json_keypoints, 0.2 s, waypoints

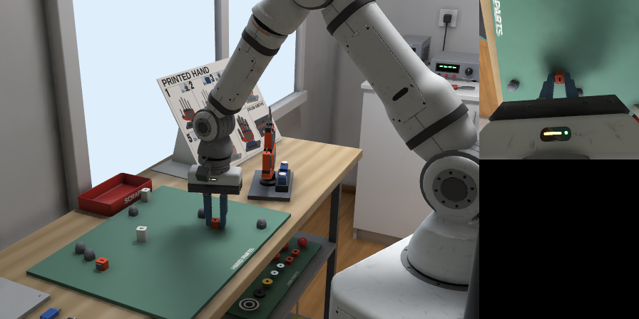R 537 141 26, -1 0 -100, 74 67 0, 20. Base. Camera -359 812 600, 72 -59 -36, -64 -77 0
{"arm": {"points": [537.7, 140.5, 146.4, 522.4, 127.3, 26.5, 551.6, 154.0, 26.3]}, "base": [0.0, 0.0, 0.000]}

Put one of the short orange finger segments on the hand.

{"arm": {"points": [539.8, 135.1, 174.1, 531.6, 128.3, 54.1, 546.6, 142.0, 54.1]}, "base": [0.1, 0.0, 0.000]}
